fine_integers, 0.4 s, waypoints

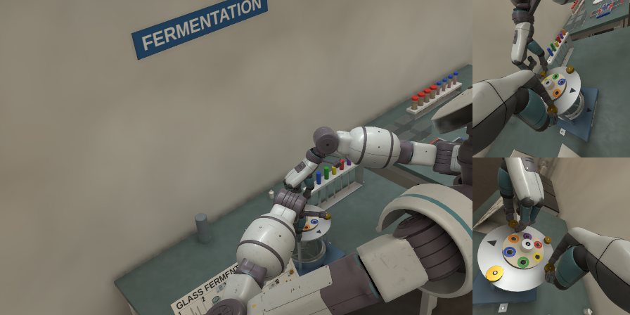R 676 -17 212, 1 1 -100, 37 93 1, 7, tips 19 39 152, 24 78 154, 9 55 80. L 559 104 209, 2 2 -100, -73 68 0, 6, tips 22 -40 152, 23 -79 154, 9 -54 89. Base. Camera -386 929 1378, 70 -46 -55, -61 -78 -12
67628,-1724,21220,5921,30818,163,733,1948,3876,15233,2363,7776,15363,898,5522,8036,55935,10384,20921,-12443,28602,108,648,2157,-3980,15240,2329,-7934,15399,887,-5401,8942,0,0,0

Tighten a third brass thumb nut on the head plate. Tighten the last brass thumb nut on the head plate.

67553,-1763,21140,15105,27377,228,0,2479,5675,14682,2641,6179,14840,898,5572,7916,56036,10224,21077,-3117,31213,-136,0,2490,-6629,14249,2788,-5215,14399,891,-5400,8324,-1,-7,1
